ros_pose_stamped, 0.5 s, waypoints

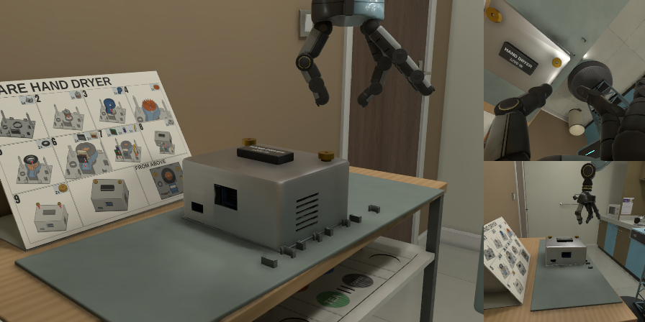R 534 -57 249, 0 0 -100, -76 -64 0, 44, tips 0 -35 176, 30 124 157, 0 33 178, -30 124 157. Camera 12 625 339, 73 -64 -24, -66 -75 -1
pose: {position: {x: 0.5345, y: -0.0566, z: 0.2491}, orientation: {x: -0.907, y: 0.422, z: -0.002, w: 0.001}}
gripper: {position: 0.0444}
thumb: {thumb_x: 0.0000, thumb_y: -0.0350, thumb_z: 0.1758}
index: {index_x: 0.0303, index_y: 0.1245, index_z: 0.1570}
middle: {middle_x: 0.0000, middle_y: 0.0327, middle_z: 0.1781}
ring: {ring_x: -0.0303, ring_y: 0.1243, ring_z: 0.1573}

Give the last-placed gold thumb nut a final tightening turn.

pose: {position: {x: 0.5208, y: -0.0536, z: 0.2688}, orientation: {x: -0.907, y: 0.422, z: 0.002, w: -0.001}}
gripper: {position: 0.0455}
thumb: {thumb_x: 0.0000, thumb_y: -0.0355, thumb_z: 0.1757}
index: {index_x: 0.0303, index_y: 0.1246, index_z: 0.1568}
middle: {middle_x: 0.0000, middle_y: 0.0334, middle_z: 0.1782}
ring: {ring_x: -0.0303, ring_y: 0.1252, ring_z: 0.1566}
